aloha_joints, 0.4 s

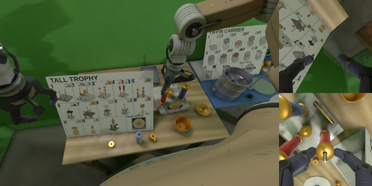R joints 109 49 -121 118 -67 1 37, 346 -321 151, 3 2 -100, -50 87 0, 31, tips 0 -25 146, 0 22 146. L joints 125 8 -114 107 -70 17 125, 394 139 270, 19 10 -98, -50 87 -1, 45, tips 0 31 146, 0 -30 146. Torso joints 513. Base. Camera 85 -36 623, 52 -28 -81, -48 -88 0
[2.190, 0.142, -1.987, 1.861, -1.222, 0.303, 2.186, 0.36, 0.000, 0.031, 0.146, 0.000, -0.030, 0.146, 1.909, 0.847, -2.121, 2.058, -1.174, 0.025, 0.639, 0.24, 0.000, -0.025, 0.146, 0.000, 0.022, 0.146, 0.513, 0.000, 0.000, 0.000]

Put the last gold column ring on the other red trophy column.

[2.190, 0.142, -1.987, 1.861, -1.222, 0.303, 2.185, 0.36, 0.000, 0.031, 0.146, 0.000, -0.031, 0.147, 1.908, 0.846, -2.121, 2.056, -1.173, 0.024, 0.638, 0.32, 0.000, -0.031, 0.146, 0.000, 0.028, 0.146, 0.513, 0.000, 0.000, 0.000]
